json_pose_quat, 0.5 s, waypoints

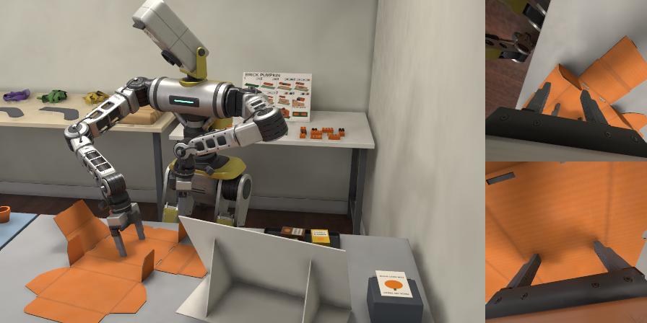R 454 -15 17, -1 22 -98, -100 -6 0, 102. L 333 99 108, 6 -10 -99, 86 51 0, 57. Base. Camera 1627 872 853, -86 -37 -36, -39 92 0
{"right": {"position": [0.454, -0.015, 0.017], "rotation": [0.077, -0.723, 0.681, 0.081], "gripper": 0.102}, "left": {"position": [0.333, 0.099, 0.108], "rotation": [0.049, 0.495, 0.867, -0.030], "gripper": 0.057}, "base": [0.000, 0.000, 0.000]}

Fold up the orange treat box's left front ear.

{"right": {"position": [0.452, -0.013, 0.008], "rotation": [0.078, -0.723, 0.682, 0.082]}, "left": {"position": [0.326, 0.112, 0.108], "rotation": [0.037, 0.690, 0.722, 0.037], "gripper": 0.061}}
